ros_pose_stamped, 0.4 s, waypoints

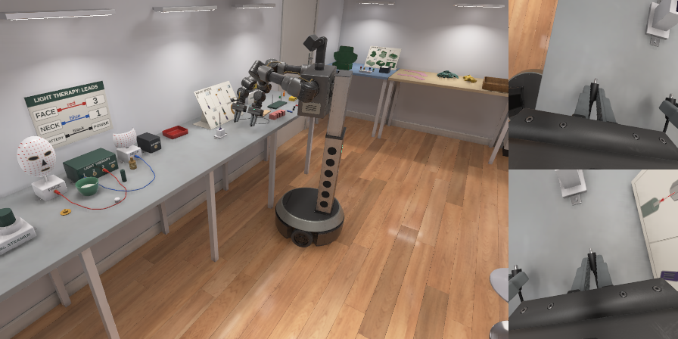R 631 47 58, 11 42 -90, 97 -24 1, 13. L 485 81 57, 11 42 -90, 97 -25 0, 13. Base. Camera -286 2123 909, 30 -82 -49, -94 -35 1
right_pose: {position: {x: 0.6311, y: 0.0471, z: 0.0585}, orientation: {x: -0.766, y: -0.603, z: -0.177, w: 0.136}}
right_gripper: {position: 0.0131}
left_pose: {position: {x: 0.4852, y: 0.0815, z: 0.0571}, orientation: {x: -0.770, y: -0.598, z: -0.177, w: 0.137}}
left_gripper: {position: 0.0132}
base: {forward: 0.0000, left: 0.0000, turn_left: 0.000}

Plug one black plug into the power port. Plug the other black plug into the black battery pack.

right_pose: {position: {x: 0.6238, y: 0.0093, z: 0.2040}, orientation: {x: -0.874, y: -0.446, z: -0.171, w: 0.091}}
right_gripper: {position: 0.0000}
left_pose: {position: {x: 0.4819, y: 0.0560, z: 0.1891}, orientation: {x: -0.877, y: -0.439, z: -0.172, w: 0.090}}
left_gripper: {position: 0.0002}
base: {forward: 0.0001, left: 0.0000, turn_left: 0.000}
